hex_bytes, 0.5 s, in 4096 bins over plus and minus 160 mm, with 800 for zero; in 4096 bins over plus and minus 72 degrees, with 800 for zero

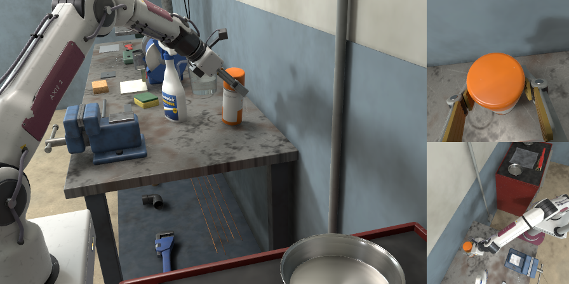R 42 388 1272, 59 70 39, 39 18 -90, 65. Camera 521, -3 41 91, 100 8 0

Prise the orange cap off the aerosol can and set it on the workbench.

78E6868088097EB603902
